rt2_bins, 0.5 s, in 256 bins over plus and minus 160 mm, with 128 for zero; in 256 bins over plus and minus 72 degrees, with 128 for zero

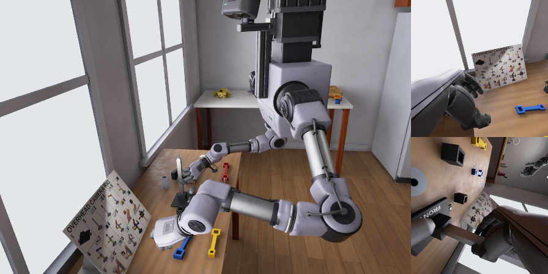R 442 -260 133, 87 -22 -44, 24 97 -2, 16, tips 15 31 124, 22 62 125, 5 62 125, -12 43 56, -28 40 50. L 460 351 298, -8 -46 -88, -98 18 0, 45, tips 15 -17 125, 23 -77 125, 5 -77 125, -11 -40 66, -27 -38 60. Base. Camera 393 1040 897, -6 -92 -38, -100 8 -5

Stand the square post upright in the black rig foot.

0 128 128 128 128 128 128 186 128 123 128 128 132 128 128 132 128 128 128 130 128 128 129 128 128 128 128 128 128 136 128 128 128 128 128 128 128 128 128 128 128 128 128 128 128 128 128 128
